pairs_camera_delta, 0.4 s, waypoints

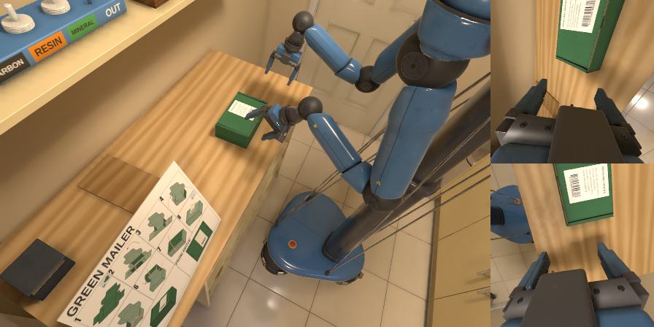R 139 -366 1124, -30 62 72, -88 -47 3, 94. L 44 -134 982, -70 15 70, 60 66 45, 94. Base. Camera 889, 9 -57 -82

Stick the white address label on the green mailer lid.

R: position x=+12 y=-13 z=+5 rotation rx=+1.0 ry=-0.9 rz=+0.7 | L: position x=-1 y=+3 z=-6 rotation rx=-0.8 ry=+1.5 rz=-1.1 | base forward=+0 left=+0 turn_left=+0.0
